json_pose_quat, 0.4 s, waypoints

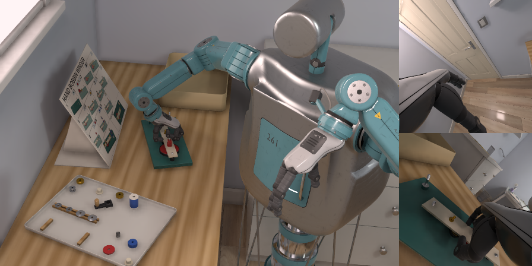R 85 -558 28, 2 -4 -100, -88 47 -4, 17, tips 17 25 107, 17 68 108, 6 45 63. L 426 267 504, 0 0 -100, -100 0 0, 96, tips 15 12 123, 21 -106 124, 4 -106 125. Base. Camera 1133 766 1188, -56 -62 -55, -76 65 5
{"right": {"position": [0.085, -0.558, 0.028], "rotation": [0.000, -0.512, 0.859, -0.021], "gripper": 0.017, "thumb": [0.017, 0.025, 0.107], "index": [0.017, 0.068, 0.108], "middle": [0.006, 0.045, 0.063]}, "left": {"position": [0.426, 0.267, 0.504], "rotation": [0.001, 0.707, -0.707, 0.000], "gripper": 0.096, "thumb": [0.015, 0.012, 0.123], "index": [0.021, -0.106, 0.124], "middle": [0.004, -0.106, 0.125]}, "base": [0.000, 0.000, 0.000]}

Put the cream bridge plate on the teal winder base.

{"right": {"rotation": [-0.003, -0.513, 0.858, -0.016], "gripper": 0.025, "thumb": [0.016, 0.019, 0.107], "index": [0.016, 0.075, 0.108], "middle": [0.006, 0.044, 0.067]}, "left": {"position": [0.426, 0.266, 0.503], "rotation": [0.000, 0.707, -0.707, 0.000]}, "base": [0.000, 0.000, 0.001]}
